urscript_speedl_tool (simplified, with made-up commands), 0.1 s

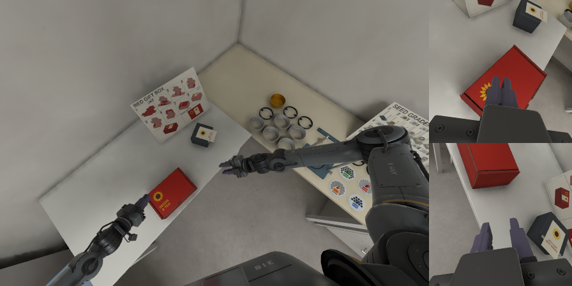R 46 806 174, -75 66 4, -44 -53 72, 30. L -312 782 31, 29 64 71, 96 -17 -23, 4. Base. Camera 986, 0 93 36, 100 0 0

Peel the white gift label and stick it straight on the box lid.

right: speedl(in_tool([0.000, 0.000, 0.000, 0.00, 0.00, 0.00]), a=5)
right: rq_move(173)
left: speedl(in_tool([0.000, 0.000, 0.000, 0.00, 0.00, 0.00]), a=5)
left: rq_move(235)
set_base([0.009, 0.019, -0.24])
